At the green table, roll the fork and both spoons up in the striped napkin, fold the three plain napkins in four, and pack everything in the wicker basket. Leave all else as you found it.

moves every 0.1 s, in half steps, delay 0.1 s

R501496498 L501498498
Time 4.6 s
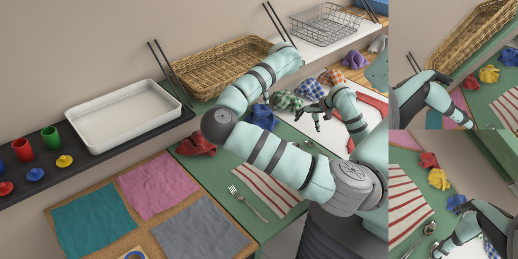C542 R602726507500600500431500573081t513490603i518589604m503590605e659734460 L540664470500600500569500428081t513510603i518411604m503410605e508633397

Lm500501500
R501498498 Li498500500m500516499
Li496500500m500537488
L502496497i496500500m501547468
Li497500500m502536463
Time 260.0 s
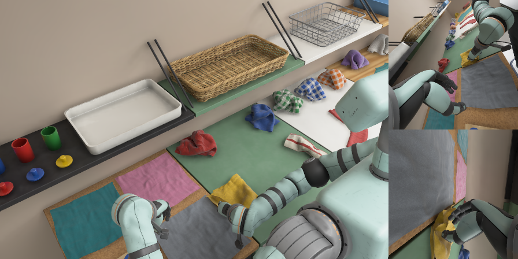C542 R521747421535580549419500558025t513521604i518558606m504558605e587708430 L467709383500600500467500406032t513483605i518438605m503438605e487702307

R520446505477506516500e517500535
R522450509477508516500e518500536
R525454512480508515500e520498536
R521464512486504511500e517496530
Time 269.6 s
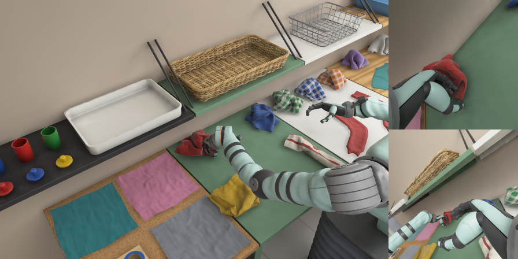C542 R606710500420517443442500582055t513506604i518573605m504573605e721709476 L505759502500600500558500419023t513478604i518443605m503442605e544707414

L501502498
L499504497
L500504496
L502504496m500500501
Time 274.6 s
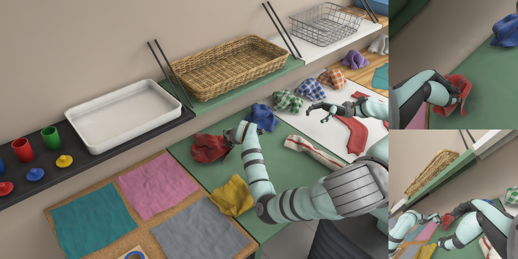C542 R606710500420517443442500582055t513506604i518573605m504573605e721709476 L527741497503599516558511419000t512465604i519460605m504463603e548719400

L557454488514504485500e498508481
L553454483514504485500e508512484
L546452482514502485500e515514487
L544448481513502482500e508508488
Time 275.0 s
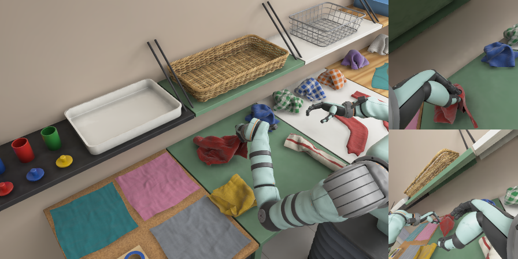C542 R606710500420517443442500582055t513506604i518573605m504573605e721709476 L541730494516595528558514420000t512465604i519460605m504463603e550722395

L544446479512504479500e497504488
L540444477513504477500e490500489
L540440477513502477500e496502494
L538438476511502477500
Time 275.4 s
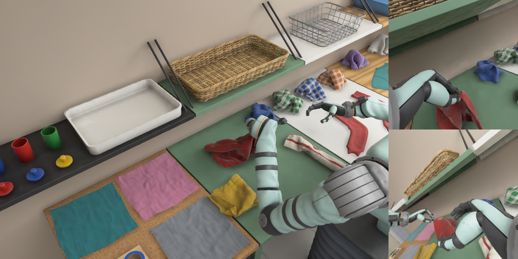C542 R606710500420517443442500582055t513506604i518573605m504573605e721709476 L549720491530589535558513420000t512465604i519460605m504463603e549723393

L535438477511504477500
L533434478512504479500e499498502
L528434478512504479500e477488498
L524434478513504477500e476488499
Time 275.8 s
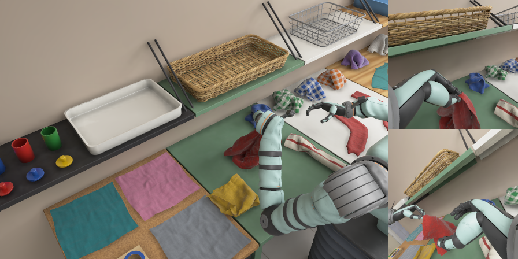C542 R606710500420517443442500582055t513506604i518573605m504573605e721709476 L559704486546578543558510419000t512465604i519460605m504463603e549723393

L519434478513504477500
L515434478510502478500
L512434479510502480500
L510432478510502478500
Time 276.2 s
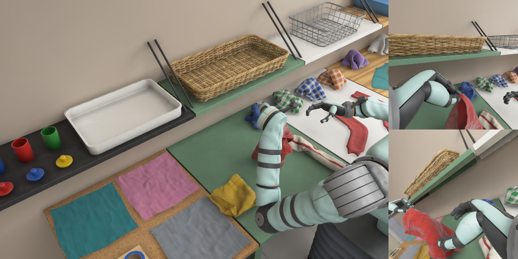C542 R606710500420517443442500582055t513506604i518573605m504573605e721709476 L563689482559565548558507419000t512465604i519460605m504463603e546720395

L509430478509502478500
L504430478510500478500
L502430477510500480500e488484516
L501428476510502480500e485480517
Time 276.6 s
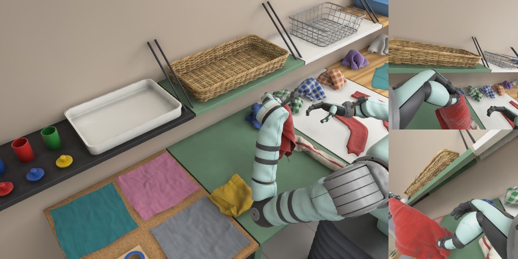C542 R606710500420517443442500582055t513506604i518573605m504573605e721709476 L564676478567553552559504419000t512465604i519460605m504463603e543718397

L498428477510502480500e480478515
L494434480510502480500e481478513
L493444483508502484500e481480511
L495460487505500489500e488486507
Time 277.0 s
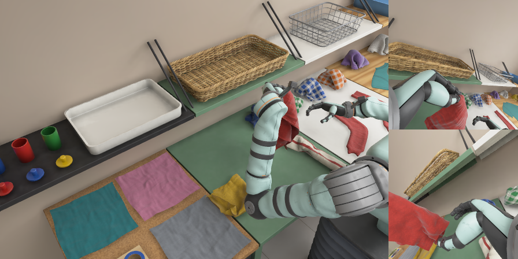C542 R606710500420517443442500582055t513506604i518573605m504573605e721709476 L563659473575538554558501419000t512465604i519460605m504463603e537711401

L496474489503500493500
L498486495
L499494497501500498500
hold
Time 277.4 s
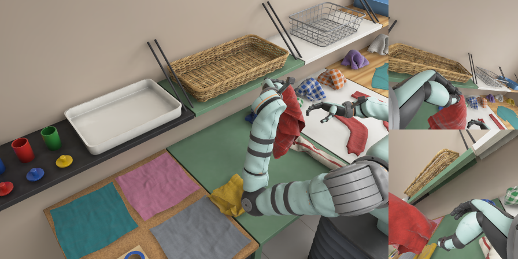C542 R606710500420517443442500582055t513506604i518573605m504573605e721709476 L563656472577534555558500419000t512465604i519460605m504463603e536710401

hold
hold
R494502490499500502500t500505500i500495500m500495500
R485508480497500507500t500506500i500497500m500499500
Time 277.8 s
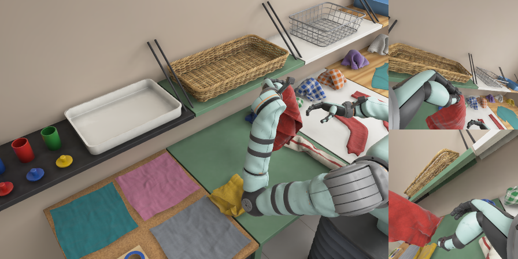C542 R605711499420516443442500582053t513507604i518572605m504572605e721709475 L563656472577534555558500419000t512465604i519460605m504463603e536710401

R475516468492500512500t500503500i500499500m500498500
R469522458489500513500t500502500i500499500
R464524454489500514500t500507500i500495500m500497500
R464526451490500517500t500501500i500499500m500499500
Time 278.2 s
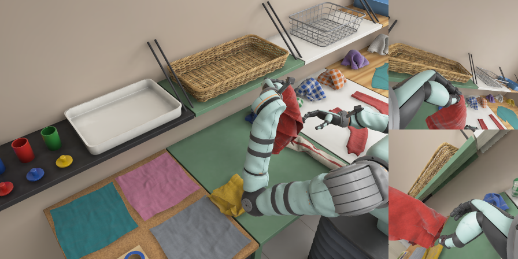C542 R599716491419504442442500581045t513512604i518568605m504570605e714720467 L563656472577534555558500419000t512465604i519460605m504463603e536710401

R464528451490500517500t500499500i500499500m500498500
R466526455489500514500i500501500
R473518465490500511500
R483510476494500508500
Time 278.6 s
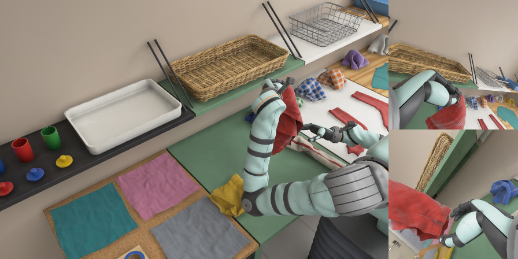C542 R591721482419490442442500582044t513511604i518568605m504568605e704730453 L563656472577534555558500419000t512465604i519460605m504463603e536710401

R493506488
hold
hold
hold
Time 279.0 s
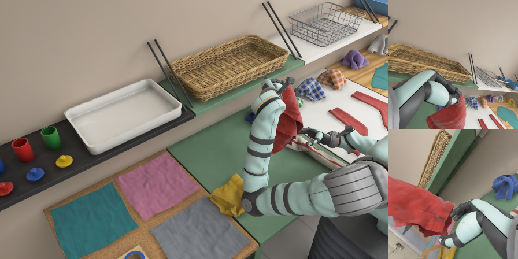C542 R590722480419488443442500582045t513511604i518568605m504568605e702731450 L563656472577534555558500419000t512465604i519460605m504463603e536710401

hold
hold
R502496501
hold
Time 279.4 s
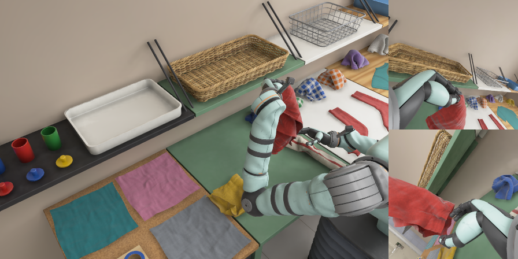C542 R590722481419488442442500581045t513511604i518568605m504568605e702731450 L563656472577534555558500419000t512465604i519460605m504463603e536710401

hold
hold
hold
hold
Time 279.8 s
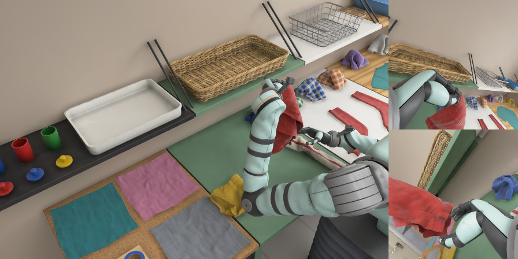C542 R590722481419488442442500581045t513511604i518568605m504568605e702731450 L563656472577534555558500419000t512465604i519460605m504463603e536710401

hold
hold
hold
hold
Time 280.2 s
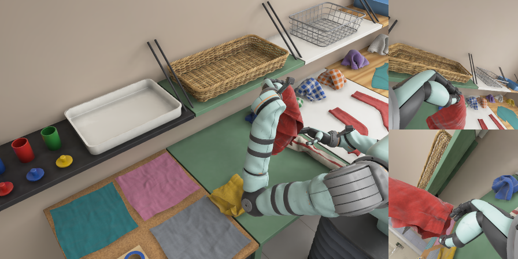C542 R590722481419488442442500581045t513511604i518568605m504568605e702731450 L563656472577534555558500419000t512465604i519460605m504463603e536710401

hold
hold
hold
hold
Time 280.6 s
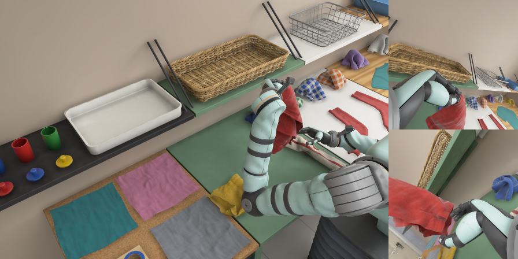C542 R590722481419488442442500581045t513511604i518568605m504568605e702731450 L563656472577534555558500419000t512465604i519460605m504463603e536710401

hold
L500498500 B499500500
L498498504 B497500500
L495496506 B494500500
L494494508 B492500500
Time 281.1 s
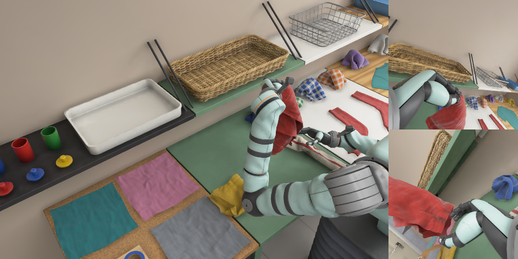C542 R591722480419488442442500581045t513511604i518568605m504568605e703731449 L562656473577534555558500419000t512465604i519460605m504463603e537710401

L492496512 B490500500
L488496516 B488500500
L486496520 B487500500
L486498520e508498515 B486500500
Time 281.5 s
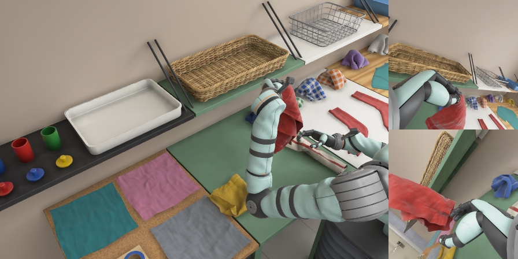C542 R594722476419488442442500581045t513511604i518568605m504568605e706731445 L563656473577534554558500419000t512465604i519460605m504463603e540709398

L483498521e510498516 B485500500
L483496521 B485500500
L486496520 B486500500
L486498520 B486500500
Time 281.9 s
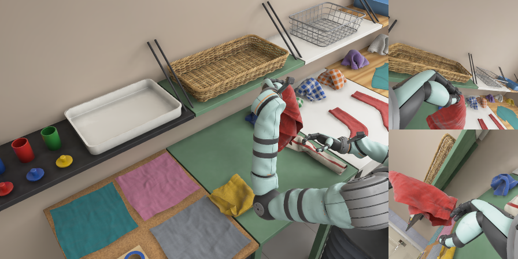C542 R598722470419488442442500581045t513511604i518568605m504568605e710731440 L563656472577534554558500418000t512465604i519460605m504463603e545708396

L487498518 B487500500
L489496514 B489500500
L490496511 B491500500
L493498510 B493500500
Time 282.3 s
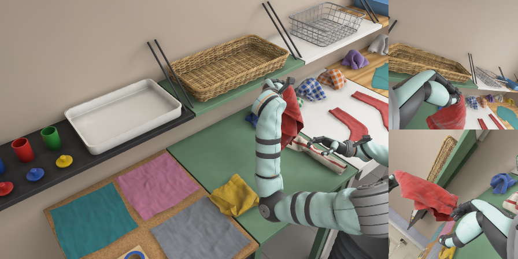C542 R600722467419488442442500582045t513511604i518568605m504568605e712731437 L563656472577534554558500419000t512465604i519460605m504463603e548707394

R501498498 L495498506 B496500500
hold
hold
hold
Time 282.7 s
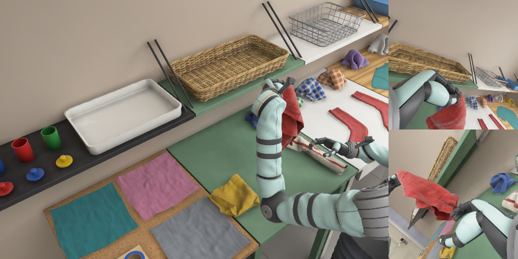C542 R601722465419488443442500582045t513511604i518568605m504568605e713731435 L563656472577534555558500419000t512465604i519460605m504463603e549706393

R501496498502504501500t500501500i500499500
R498496499504508500500t500506500i500496500m500498500
R494496499507514499500t500502500i500498500
R491496500510522498500t500504500i500497500
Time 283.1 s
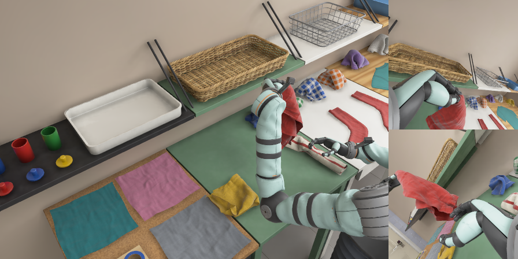C542 R601722466417490446446499584041t513513604i518566606m504567605e713731434 L563656472577534555558500419000t512465604i519460605m504463603e549706393

R489496504512528497500t500499500i500501500
R488496503514532498500e481510462
R486494502516532499500i500501500e466516441
R486494502516532499500
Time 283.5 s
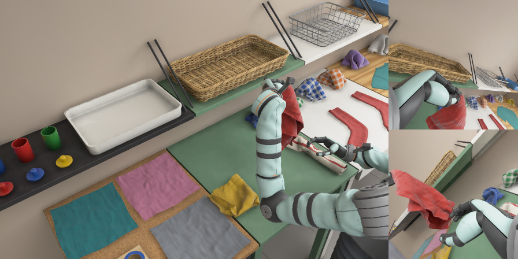C542 R597722468406496467468489594040t513513604i518566606m504566605e709733425 L563656472577534555558500419000t512465604i519460605m504463603e549706393

R485494504516534499500
R485496504516534499500
R486498502517532497500
R486496502514532498500
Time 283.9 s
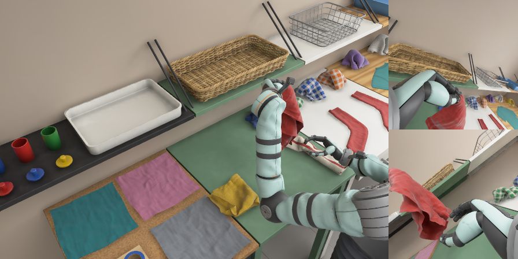C542 R594721469401499489489479597040t513513604i518566606m504566605e701735412 L563656472577534555558500419000t512465604i519460605m504463603e549706393

R485496504514532498500
R485496504516532499500e472500493
R486496502513530500500e483502512
R488498503512526499500e483502512
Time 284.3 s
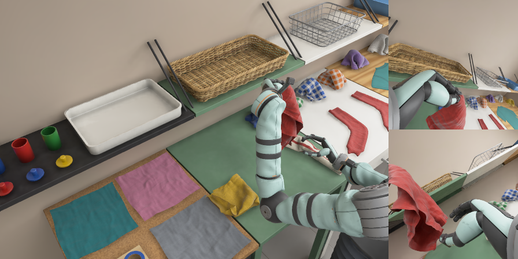C542 R590721471401500516515467593040t513513604i518566606m504566605e692734406 L563656472577534555558500419000t512465604i519460605m504463603e549706393

R492498503507518499500e486502511
R497498501504510500500
R501496498503504499500
R501496498
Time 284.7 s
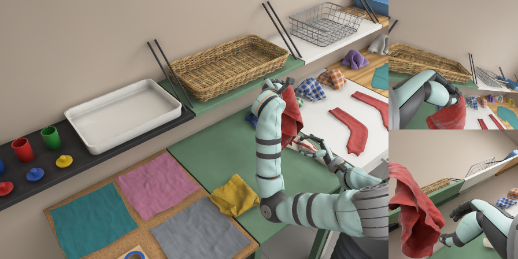C542 R589721472403500525523462590040t513513604i518566606m504566605e690735407 L563656472577534555558500419000t512465604i519460605m504463603e549706393

hold
hold
hold
Re509502522
Re524506560
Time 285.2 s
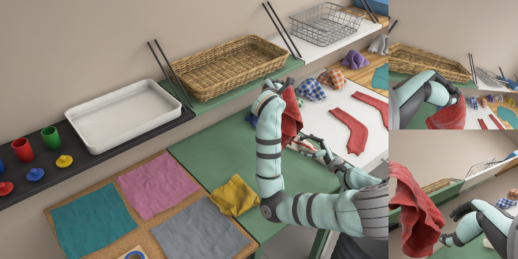C542 R588721472403500525523462590040t513513604i518566606m504566605e691735409 L563656472577534555558500419000t512465604i519460605m504463603e549706393

Re533506593
Re532500613
Re522490624
Re512478628
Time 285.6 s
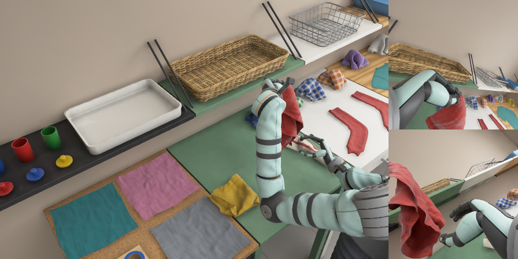C542 R589721472403500525523463590040t513513604i518566606m504566605e697735432 L563656472577534555558500419000t512465604i519460605m504463603e549706393

R501496498e499466626
Re485456624
Re473448616
Re461440608
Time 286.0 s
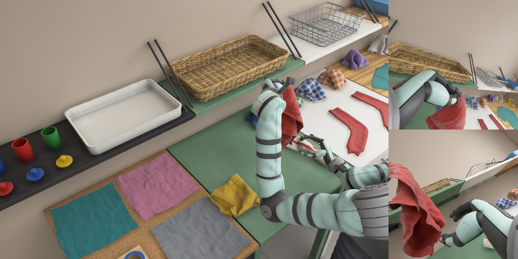C542 R589721472403500525523462590040t513513604i518566606m504566605e697728452 L563656472576534555558500419000t512465604i519460605m504463603e549706393

Re450434598
Rt500503500i500497500m500498500e446436580
R501498498500502500500t500505500i500495500m500495500e461460543
R499496497
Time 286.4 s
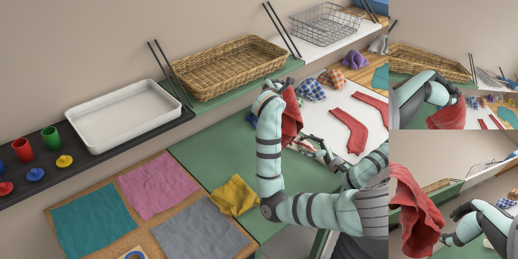C542 R589721472403500526524462590036t513515604i518563606m504564605e686713475 L563656472577534555558500419000t512465604i519460605m504463603e549706393

R496496494499504502500m500499500
R497496492499508502500t500507499i500495499m500498500
R495498493500510500500t500501500i500498500m500499500
R493498492502510501500t500505499i500496499m500497499
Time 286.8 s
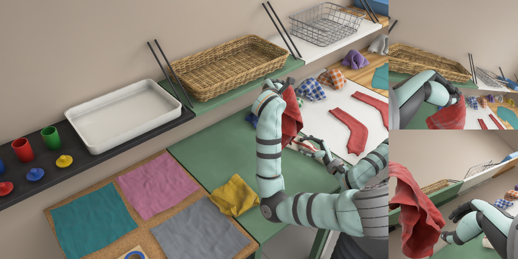C542 R588721471404499530528463589028t513520604i518559605m504562605e684715473 L563656472577534555558500419000t512465604i519460605m504463603e549706393

R495498493501510503500t500497500i500502500m500499500
R494496495499512502500
R492496494502512501500m500501501
R494498495502510501500
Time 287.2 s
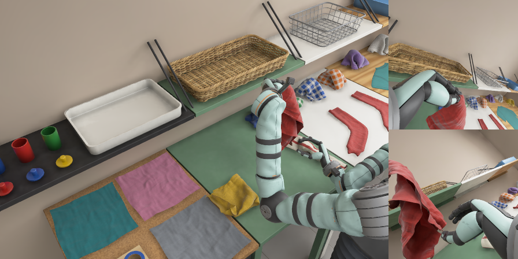C542 R586721470408498539536462585029t513518604i518560605m504560605e681720467 L563656472577534555558500419000t512465604i519460605m504463603e549706393

R494496495501510503500
R493498497499510502500
R493498497500510500500
R493498497502512501500
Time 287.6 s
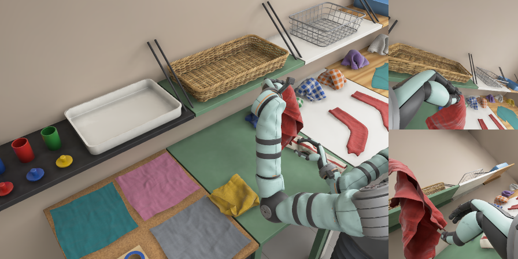C542 R584721470411497545542463582030t513518604i518560605m504561605e678722463 L563656472577534555558500419000t512465604i519460605m504463603e549706393

R493496497501512503500
R492496498501510503500
R492498498502510501500
R491498500500510500500
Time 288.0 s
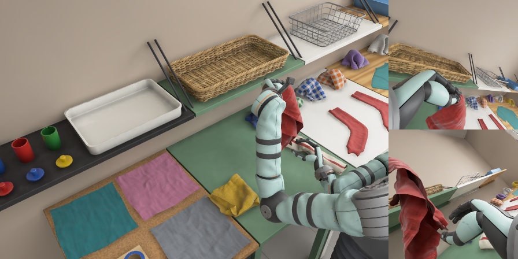C542 R582721470415496552550462578030t513518604i518560605m504561605e674724458 L563656472577534555558500419000t512465604i519460605m504463603e549706393

R489496504
R488494507
R486494511
R485494513
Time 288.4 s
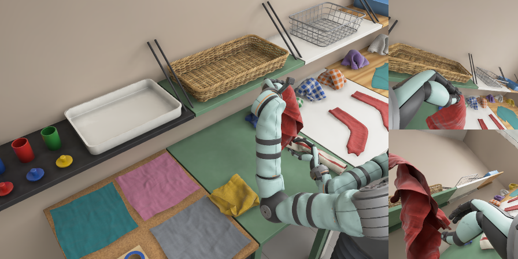C542 R579721472417496555552462576030t513518604i518560605m504561605e670724456 L563656472577534555558500419000t512465604i519460605m504463603e549706393

R483494512e478486514
R485494513
R489494510
R496496505
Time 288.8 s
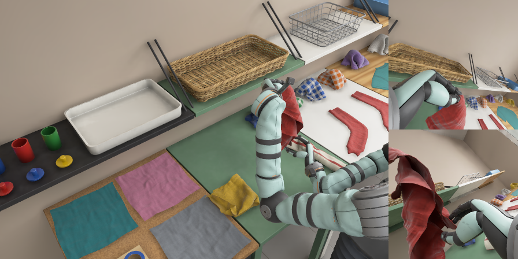C542 R575720475417496555552462576030t513518604i518560605m504561605e666722458 L563656472577534555558500419000t512465604i519460605m504463603e549706393

hold
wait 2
Rt500502501i500498501m500497500
Rt500504501i500496501m500495500
Rt500504500i500495500m500494500
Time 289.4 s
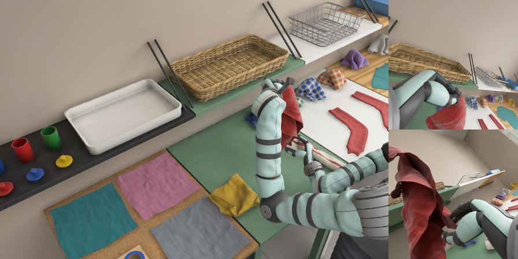C542 R575720475417496555552462577030t513518604i518560605m504560606e666722458 L563656472577534555558500419000t512465604i519460605m504463603e549706393

Rt500506500i500493500m500494500
Rt500505500i500493500m500494500
Rt500504500i500494500m500494500
Rt500505500i500493500m500494500
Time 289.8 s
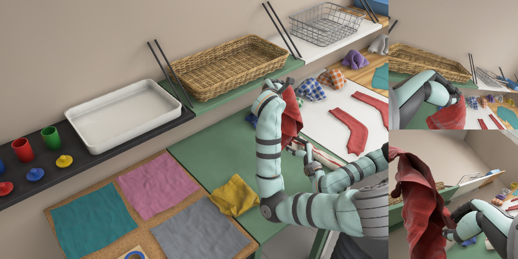C542 R575720475417496555552462577015t513524605i518552606m504552606e666722458 L563656472577534555558500419000t512465604i519460605m504463603e549706393

Rt500505500i500493500m500494500
Rt500505500i500493500m500494500
Rt500505500i500494499m500494500
Rt500506500
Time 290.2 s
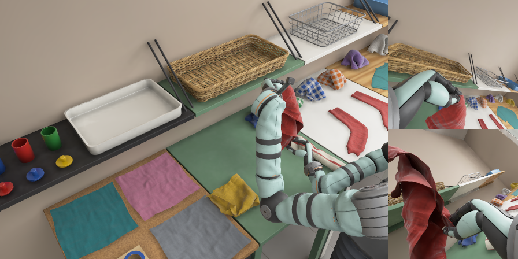C542 R575720475417496555552462577003t513530605i518545606m504545606e666722458 L563656472577534555558500419000t512465604i519460605m504463603e549706393

Rt499506500i500494498m500494499
Rt500507499
Rt500507499i499497499m500498499
Rt501512496i498493497m500496498
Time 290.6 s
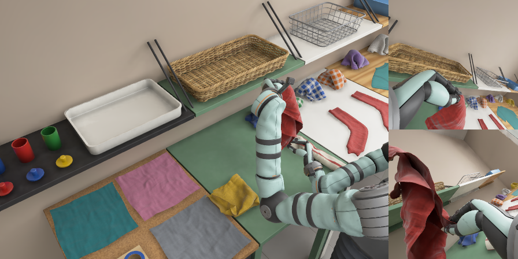C542 R575720475417496555552462577000t512532606i518542606m504541606e666722458 L563656472577534555558500419000t512465604i519460605m504463603e549706393

Rt502518493i498488495m500494497
Rt503522491i498484493m501492496
hold
hold
hold
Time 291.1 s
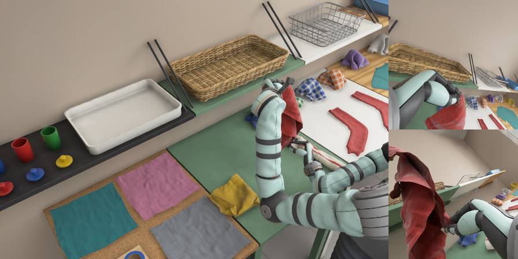C542 R575720475417496555552462577000t512532605i517541605m506540606e666722458 L563656472577534555558500419000t512465604i519460605m504463603e549706393

hold
Rm498493496
hold
hold
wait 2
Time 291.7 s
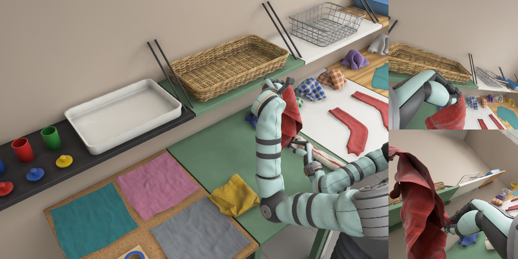C542 R575720475417496555552462577000t511533605i517540605m502540606e666722458 L563656472577534555558500419000t512465604i519460605m504463603e549706393

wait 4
R500496500501500503500e509518473
Re521536443
R504498497500500500500e523538429
Re519532425
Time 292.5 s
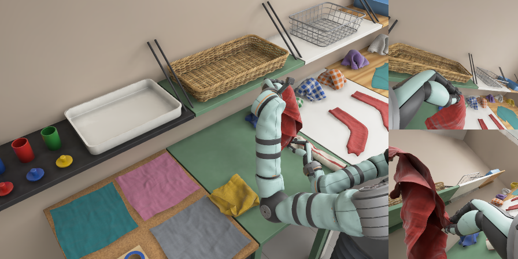C542 R575720475417495555553463576000t511533605i517540605m502540606e668726452 L563656472577534555558500419000t512465604i519460605m504463603e549706393

Re512526428
R506496501502496501500e514514462 L499500497
R511492505502492501500 L495500496
R517488510502484501500 L491502491
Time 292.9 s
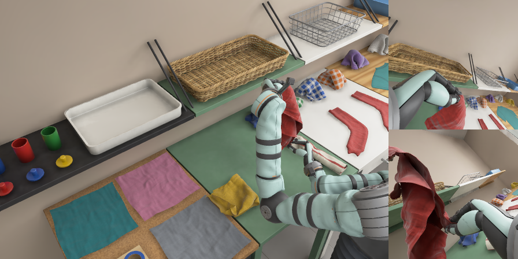C542 R576720475415495553551462577000t511533605i517540605m502540606e674731439 L562656472577534555558500419000t512465604i519460605m504463603e549706393

R525484512504476502500 L485508484
R531476515504470502500t504522491e563492555 L483510481
R532472517504466500500e568484562 L481510480
R532470517506466501500e565470572 L479512479
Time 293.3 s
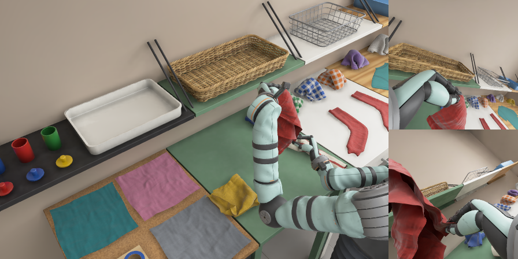C542 R580717477408494539538461584000t511533605i517540605m502540606e683730447 L559658469576534555558500419000t512465604i519460605m504463603e548708390

R529470518505466503500 L481514480
R527468517503466499500 L483516481
R524468518500466496500 L482516482501500498500
R523464518496466494500 L482516482
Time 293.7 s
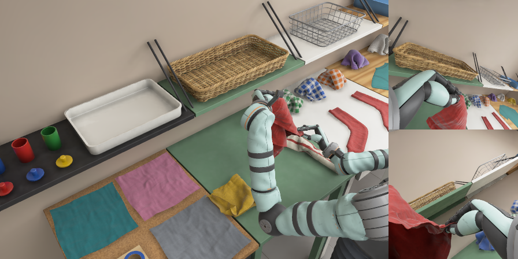C542 R586711481401493513515458590000t511533605i517540605m502540606e697722463 L554662465577534555558500419000t512465604i519460605m504463603e547711384

R523462518493466492500 L481516480504500497500e510518485
R523460518494466490500 L481518480e513520486
R522458519495468491500 L483518481502500496500
R520458518495468491500 L482520482502500496500
